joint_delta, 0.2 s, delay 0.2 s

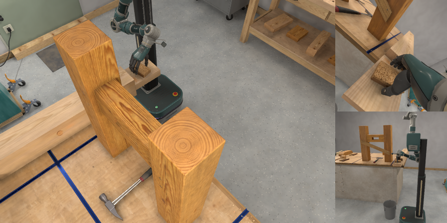R joints -23 10 1 135 -39 -101 71, 298 -331 1017, 5 -20 -98, 19 -96 20, 79, tips 15 0 125, 21 93 126, 4 94 126, -13 94 122, -28 94 107. Torso joints 905. Camera 1265 -947 2204, -44 37 -82, 66 75 -1

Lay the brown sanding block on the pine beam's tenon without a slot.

R534502501534496452452502t501498500i500500500m500500500r500500500l500501500
